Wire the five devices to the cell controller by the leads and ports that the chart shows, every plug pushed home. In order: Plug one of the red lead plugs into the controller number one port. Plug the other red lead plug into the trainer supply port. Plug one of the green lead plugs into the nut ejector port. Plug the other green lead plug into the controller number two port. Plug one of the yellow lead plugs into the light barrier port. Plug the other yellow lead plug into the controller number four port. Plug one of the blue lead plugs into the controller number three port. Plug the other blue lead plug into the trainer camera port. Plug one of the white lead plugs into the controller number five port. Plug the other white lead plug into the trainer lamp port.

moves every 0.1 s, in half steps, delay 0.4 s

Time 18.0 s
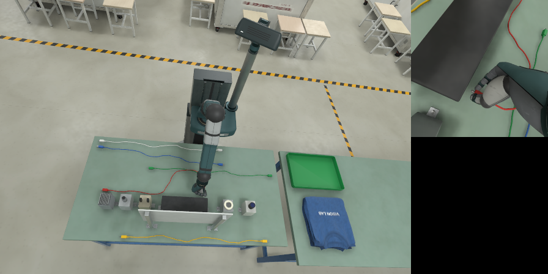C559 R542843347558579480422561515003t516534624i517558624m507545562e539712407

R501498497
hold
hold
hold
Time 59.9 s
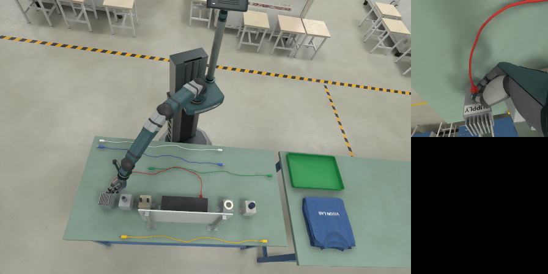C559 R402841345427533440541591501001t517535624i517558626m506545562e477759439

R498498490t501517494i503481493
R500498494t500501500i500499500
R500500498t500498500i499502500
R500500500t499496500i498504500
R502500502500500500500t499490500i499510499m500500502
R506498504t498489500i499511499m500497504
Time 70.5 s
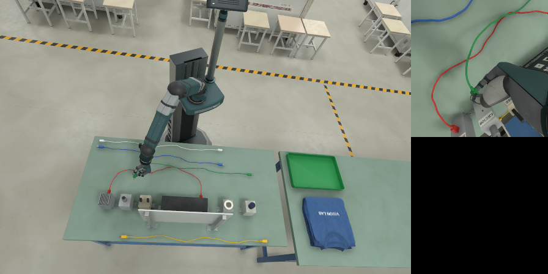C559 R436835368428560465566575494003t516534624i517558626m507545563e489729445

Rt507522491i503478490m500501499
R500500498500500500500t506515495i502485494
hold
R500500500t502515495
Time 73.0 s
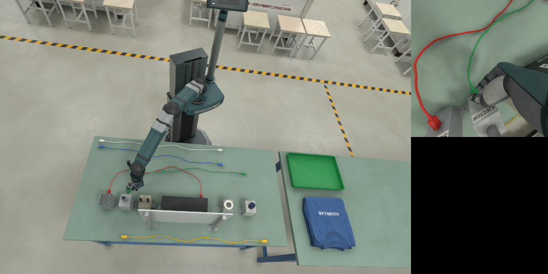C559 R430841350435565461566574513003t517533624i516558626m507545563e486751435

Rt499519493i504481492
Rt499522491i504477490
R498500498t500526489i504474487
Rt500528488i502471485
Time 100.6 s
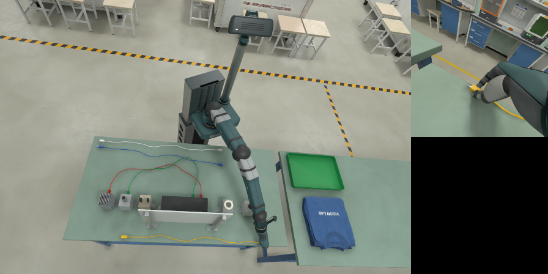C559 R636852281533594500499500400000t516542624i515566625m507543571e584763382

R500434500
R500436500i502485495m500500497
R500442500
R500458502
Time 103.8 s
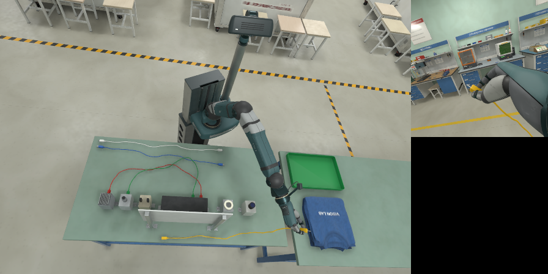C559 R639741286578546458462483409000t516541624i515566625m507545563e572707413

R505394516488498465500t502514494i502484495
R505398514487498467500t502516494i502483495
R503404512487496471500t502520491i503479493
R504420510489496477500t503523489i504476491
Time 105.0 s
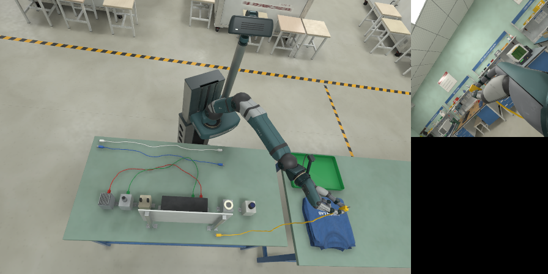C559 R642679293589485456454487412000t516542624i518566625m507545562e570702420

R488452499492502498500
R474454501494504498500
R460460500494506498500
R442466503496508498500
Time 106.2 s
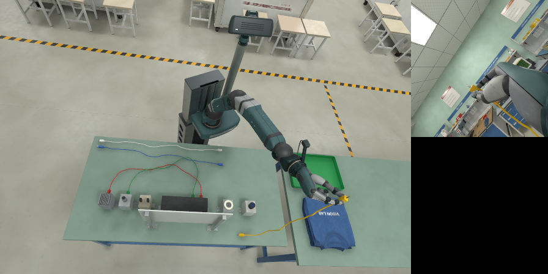C559 R618653294582474449444480420000t516541624i515566625m507545563e563699424

R465444518488506497500
R475440521486504495500
R481438521486502495500
R487436521486502495500
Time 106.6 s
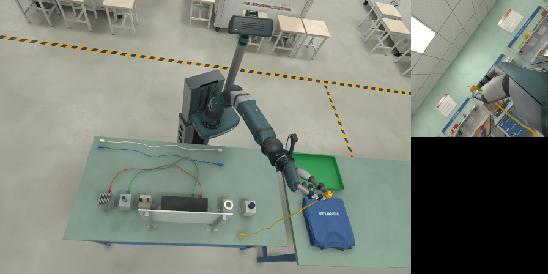C559 R605647296578471444438478425000t516541624i515566625m507545563e560697427

R487436523486502497500
R487438523486502495500
R487436523484500495500
R487434523484502495500t503516494i503483495
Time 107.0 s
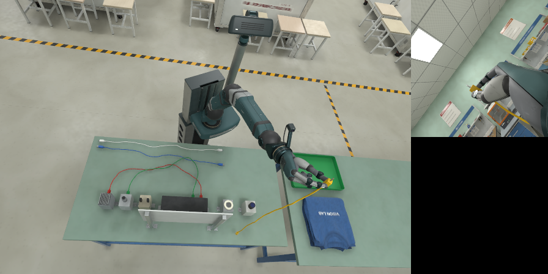C559 R599632301575463446435472429000t516541624i515566625m507545563e559697427

R487438521486502497500
R487440521486502497500t503519492i503479493
R489446520486500495500t502523490i503476491
R493468512t503526487i504473489
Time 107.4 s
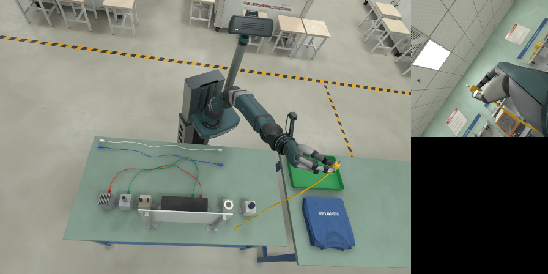C559 R596619306574456449434467432000t516541624i515566625m507545563e559698424

R496490504t503529485i505470487
Rt504532483i506468485
hold
Ri505467484
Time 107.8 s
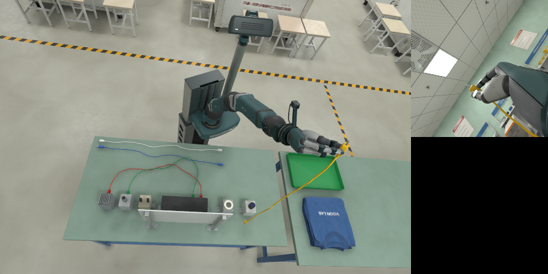C559 R594606310573450453433462437000t517541624i515565625m507545563e560702418

hold
hold
hold
hold
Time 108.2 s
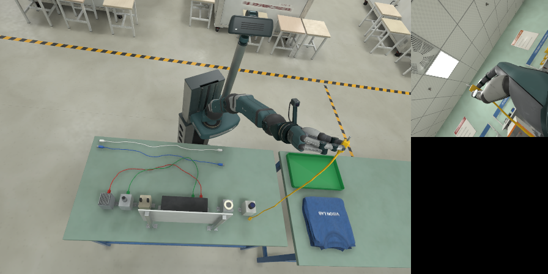C559 R593605311572449454433462437000t517542624i516565625m507545563e560702417

hold
hold
hold
hold
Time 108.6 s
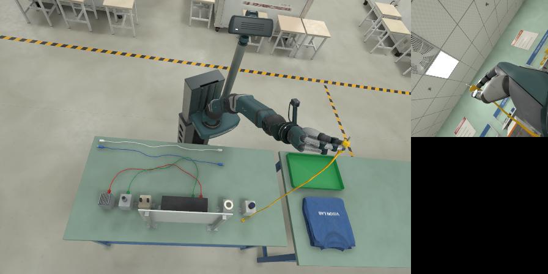C559 R593605311572449454433462437000t517542624i516565625m507545563e560702417

hold
hold
hold
hold
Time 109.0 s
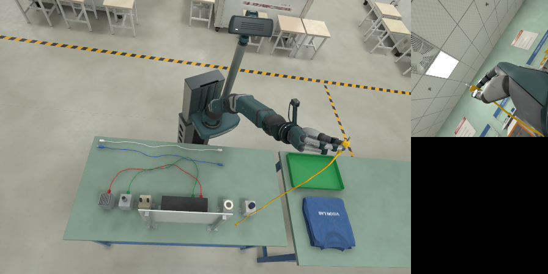C559 R593605311572449454433462437000t517542624i516565625m507545563e560702417

hold
hold
hold
R519500523502496502500
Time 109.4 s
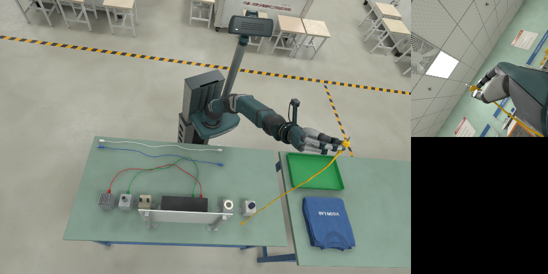C559 R593605311572449454433462437000t517542624i516565625m507545563e560702417

R538502548504492502500
R547500566506488502500
R549502564508486502500
R551504560508486502500
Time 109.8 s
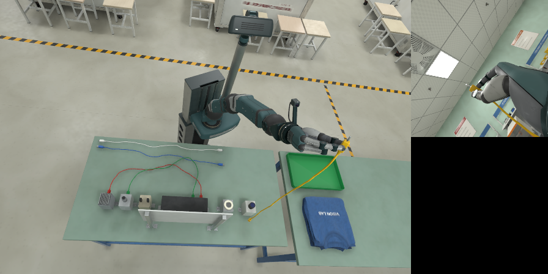C559 R594605311573449454433462437000t517542624i516565625m507545563e560701420

R553504561506486502500
R553502565506486502500
R553502564506486504500
R553504562506486504500
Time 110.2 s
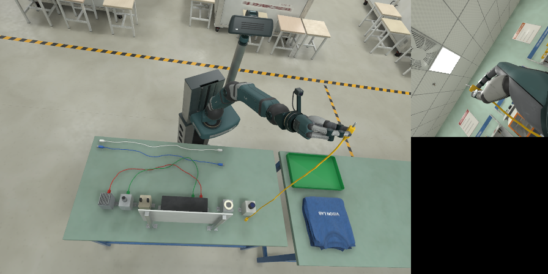C559 R602605323576451458438464430000t517542624i516565625m507545563e559695432

R553504563506484504500
R555502565506484504500
R553502564506484504500
R553502564506482504500
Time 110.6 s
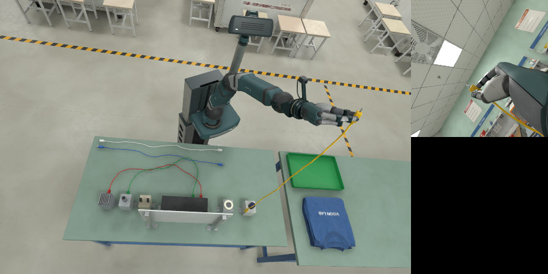C559 R613606337581454464447466423000t517542624i516565625m507545563e558692443

R553504565508482504500
R553510562508482506500
R549518560510484508500
R538540548515486513500
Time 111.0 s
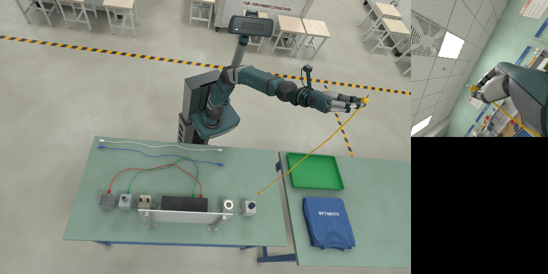C559 R624607351586458472457468416000t517542624i516565625m507545563e555690451

R525564533523492519500
R513576517527496523500
R506580506527498523500
R502584502527500523500
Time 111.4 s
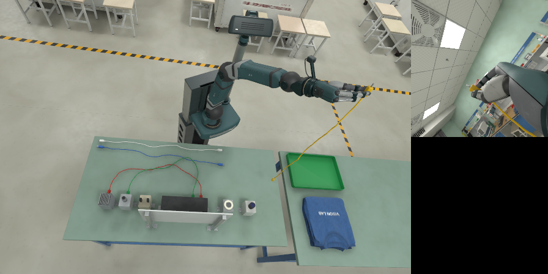C559 R635610364591463481469472409000t517542624i516565625m507545563e553690457

R496582502529500525500
R482578499531504527500
R464576496533508528500
R440562493535512528500
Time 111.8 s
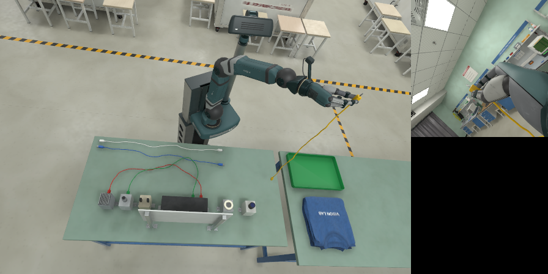C559 R638626368596481479476486404000t517542624i516565625m507545563e547690464

R420550490537516528500
R408542488537520526500
R405540486535522524500
R403542482533524520500
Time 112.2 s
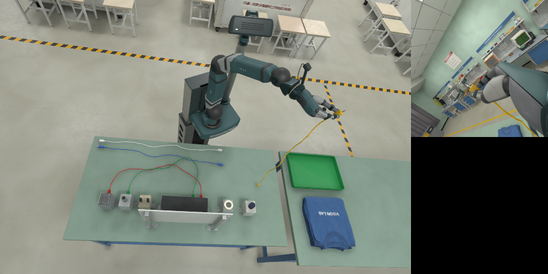C559 R634645368597504475475504403000t517542624i516565625m507545563e543691469

R401546479531526517500
R395550479531526515500
R391554479529528513500
R391556477528530511500
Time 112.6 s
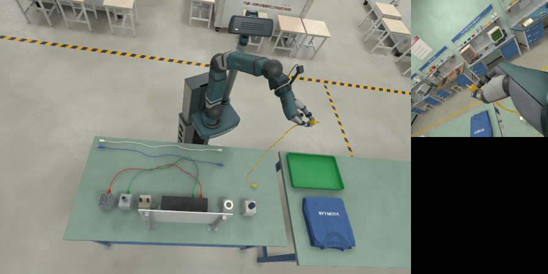C559 R613658365588532465457525413000t517542624i516565625m507545563e544691471

R389558477528530509500
R391562477526530507500
R393566481524530505500
R394572487524528503500
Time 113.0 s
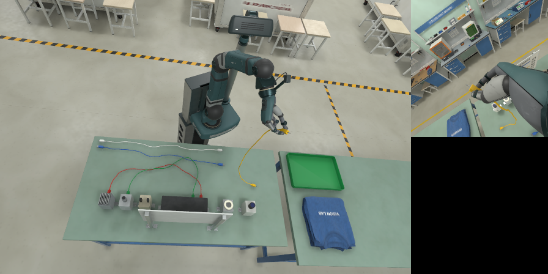C559 R593668362578547459440536428000t517542624i516565625m507545563e546691472

R398580493522526503500
R406588492518524503500
R412594488516522501500
R414596490516522501500
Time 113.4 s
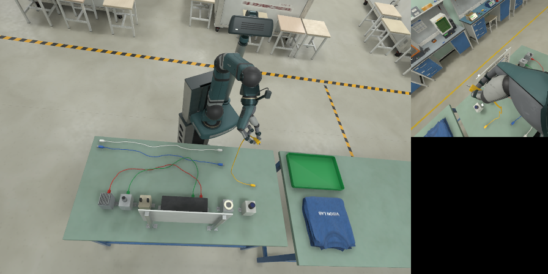C559 R569684357565560454424546454000t517542624i516565625m507545563e550691472

R416596496514522499500
R416596504514522499500
R417596512514520499500
R419596518514520499500
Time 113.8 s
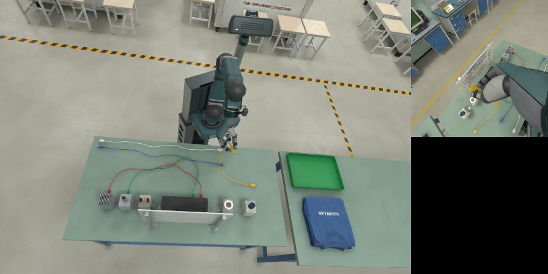C559 R551704356556567452418551475000t517542624i516565625m507545563e552691473

R421596524512522497500
R425600529510522496500
R431604531508518498500
R437608525506516500500
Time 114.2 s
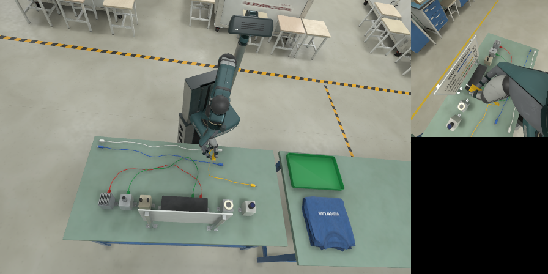C559 R536723357551571452416554491000t517542624i516565625m507545563e553691472

R445612520502514500500
R453618514496512502500
R461622512492510504500
R467624513492508506500
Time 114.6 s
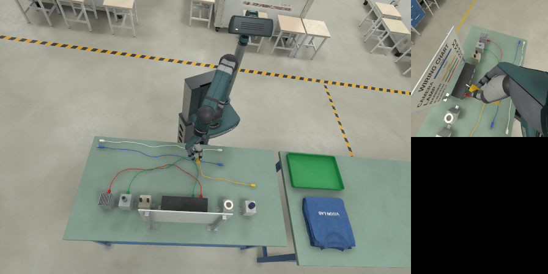C559 R522745362545574451418556508000t517542624i516565625m507545563e555691472

R469620511490506506500
R472616509490508506500
R476608509490506506500
R478590509492504506500
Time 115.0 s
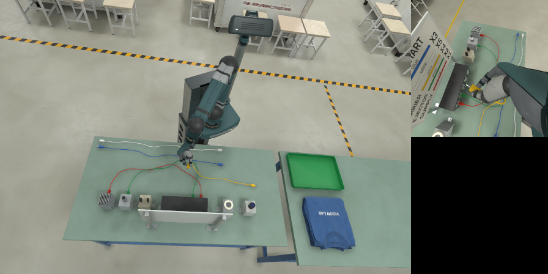C559 R513774365540573445418556515000t517542624i516565625m507545563e554690466

R482568507492504506500
R488538503
R494512502
Rt504528486i505469486
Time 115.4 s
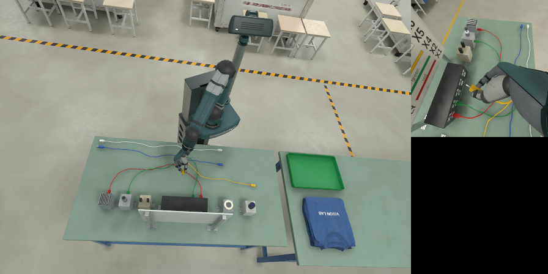C559 R508796366535571439417554515000t517542624i516565625m507545563e549690457

R498500502t503521491i503476491m500500499
Rt502514495i502483495
Rt501513495i503485495
hold
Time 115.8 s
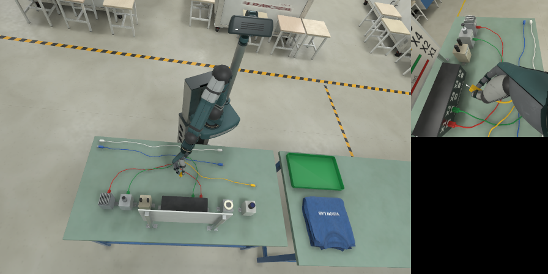C559 R506805367533570436416552515000t517542624i516565625m507545563e545691451

hold
hold
R483500515508490506500
R463504530513480515500
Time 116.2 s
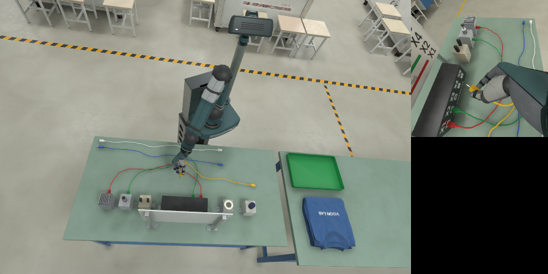C559 R506805367532570436416552515000t518540624i515565625m507545562e545691451

R436514537517474519500t501516493i502483494m500500501
R414528536521472519500t501520492i503480493
R401544527519478517500t501523490i503477491
R393554519515486513500t502526488i504474489
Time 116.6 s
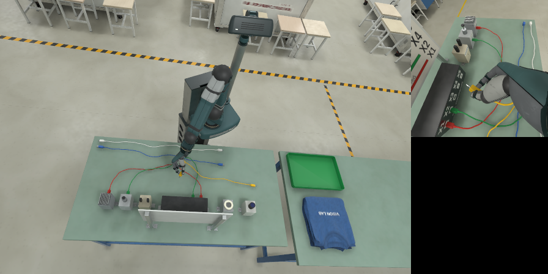C559 R504805368533572439415550513000t518540625i516564625m507545562e545691451

R393558511512492511500t502529486i505471487
R396562503510494508500t503532483i506468484
R404568488510492506500
R415570470508490506500
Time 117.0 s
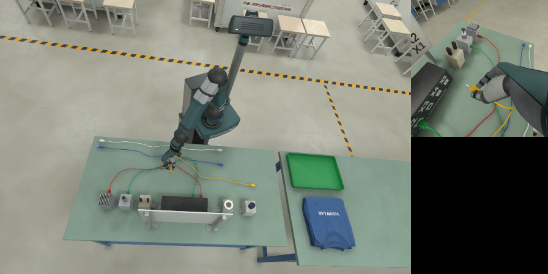C559 R485813376532585458407536502000t517540624i515564625m507545563e533694442

R436566459504490504500
R458556452502492502500
R480540459500496500500
R491526470
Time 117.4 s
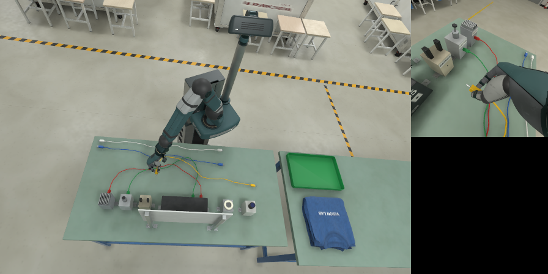C559 R467825375531589465405532499000t517541624i516564624m507545563e519701432

R497514482t502529486i505470487
R498506490500500500500t501522491i503477491m500500499
R500504494t500515495i502484495
Rt500514495i502485495
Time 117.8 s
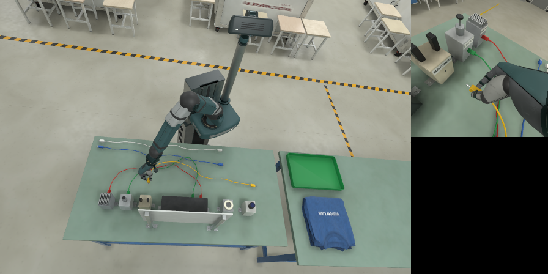C559 R457837365532590470405532494000t517541624i516564624m507545563e508712422

hold
hold
R501498482498500498500
R500498466
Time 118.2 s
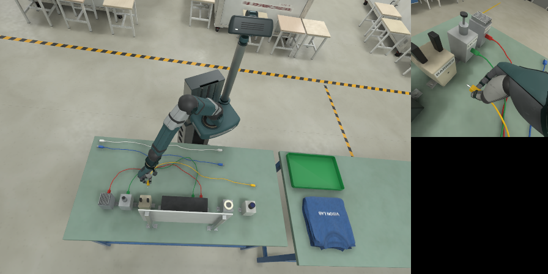C559 R457840363533590470406532494000t517540625i515564625m507545562e506714420

R500500460498500498500
R500500462498500498500
R502498466498500498500
R501500472
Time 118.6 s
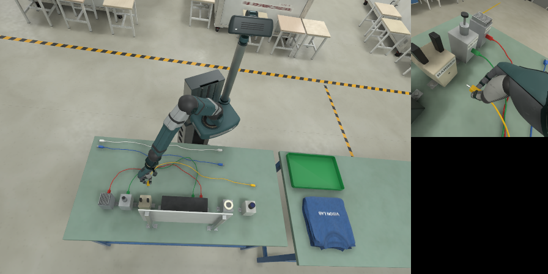C559 R457839361533589469406532494000t517540625i515564625m507545562e506715419

R499500480500500498500
R499500484
R501500486
R501500488
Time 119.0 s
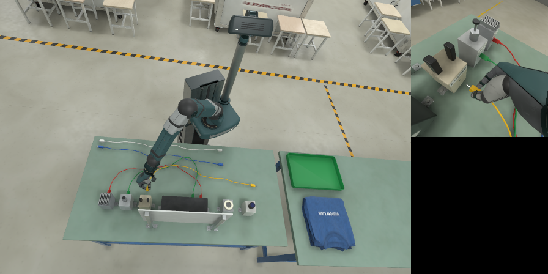C559 R457839353534588468406534493000t517540625i515564625m507545562e506717415

R501500488
R500500490500502498500
Rt500517493i503483494m500500501
R502498494t501520492i504480493
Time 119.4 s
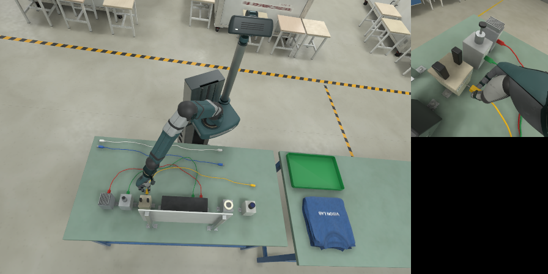C559 R457839349535588468407535493000t517540625i515564625m507545562e506719414

Rt502524490i504477491
Rt502526488i505473489
Rt503529485i506470486
Rt503532483i506468485
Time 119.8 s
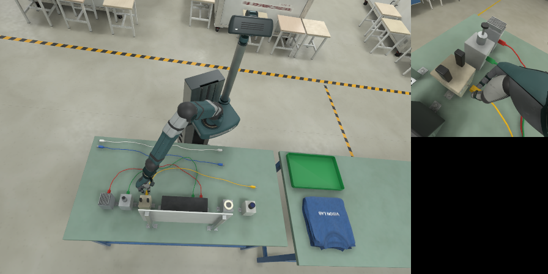C559 R457839347536588468407536494000t516540625i515564625m507545562e506720413

hold
R502500490i506467484
R503500486
R505498482500498500500
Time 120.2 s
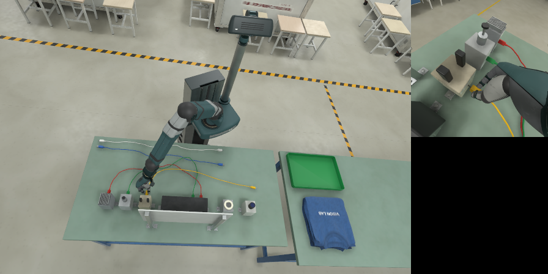C559 R457839347536588468407536494000t516541624i515564625m507545563e506720413

R507498480
R509498478498500500500
R511498476498500500500
R509498476t505532482i506467485
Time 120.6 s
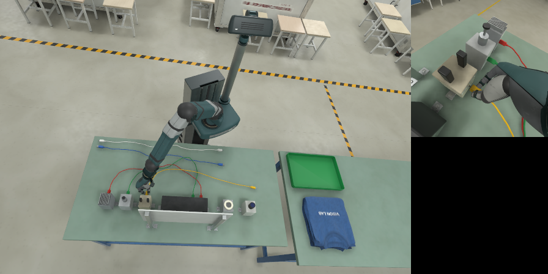C559 R457840346536588468407536494000t516541624i516565625m507545563e506720412

R505500482500498500500
hold
hold
hold
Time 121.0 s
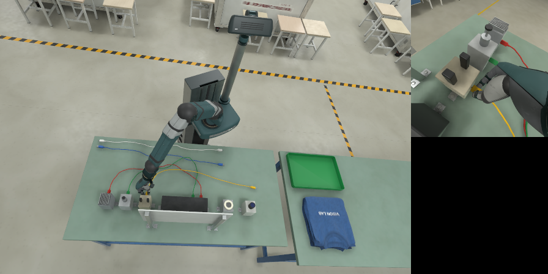C559 R457839344537587468407537494000t514543624i515566625m507545563e506721411

R504500490t503516493i503482495
R504498492t500499500i500499500
R502498496500500500500t500498500i500502500
R502500498t500496500i500503500
R502500500t501485500i500507499m500499503
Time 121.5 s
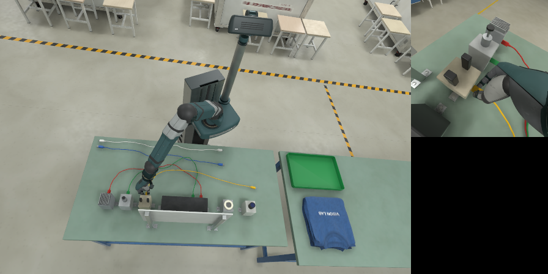C559 R457839344537587468407538495000t513543623i515567625m507545563e506721411

R500494502t502483501i501507500m500499507
R492474508500502500500t502487501i501505500m500498507
R485454515500504500500i500498500m499499507
R485446515500504500500i500493500m499500505
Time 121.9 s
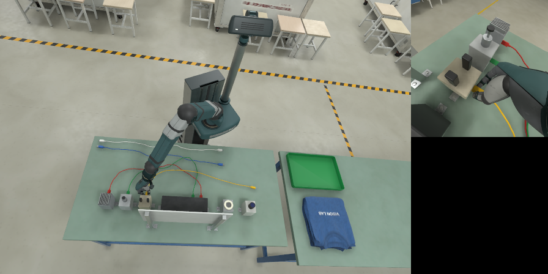C559 R457839343537587468407537495003t513540623i514571625m507545563e506721411

R485452513500504500500
R490470508
R496484504m500500501
R498494502
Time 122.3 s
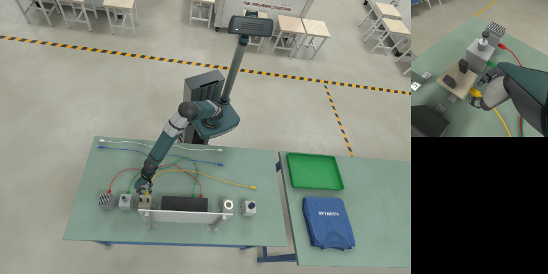C559 R455834345536587467407537496019t515525624i515576625m507543570e507718414

hold
hold
R536498504496498502500
R574496507494494504500
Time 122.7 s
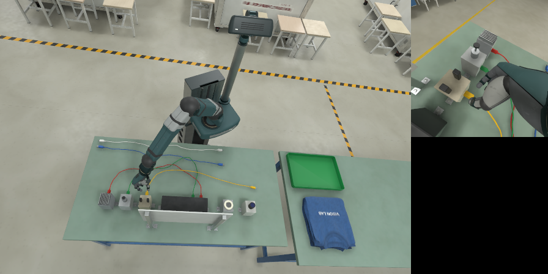C559 R453826347536587467407537498017t515525624i515570625m506543574e509714417

R604494513494488506500
R619496515492486506500
R627498514490484506500
R632498512490482506500
